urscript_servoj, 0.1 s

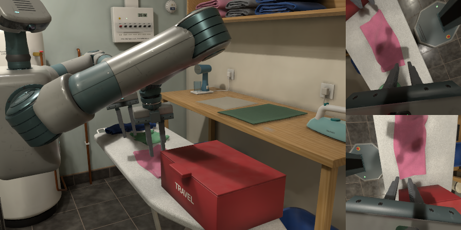R joints 120 27 -115 133 -83 64 23, 446 -86 974, 10 4 -99, 97 -24 9, 31. L joints 101 44 -93 141 -90 82 -11, 428 151 974, 14 -10 -99, -94 30 -16, 31. Torso joints 667. Base. Camera 37 -1008 1369, 44 86 -25, 89 -46 -2
servoj([2.0923, 0.4688, -2.0087, 2.3149, -1.4527, 1.1121, 0.4081]) # right
rq_move(193) # right
servoj([1.7701, 0.7709, -1.6281, 2.4639, -1.5730, 1.4279, -0.1846]) # left
rq_move(193) # left
set_torso([0.667])
set_base([0.000, 0.000, 0.0000])

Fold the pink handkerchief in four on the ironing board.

servoj([2.0806, 0.4509, -2.0096, 2.2131, -1.3717, 1.1279, 0.4875]) # right
rq_move(189) # right
servoj([1.7727, 0.7428, -1.6220, 2.4476, -1.5516, 1.4373, -0.3396]) # left
rq_move(189) # left
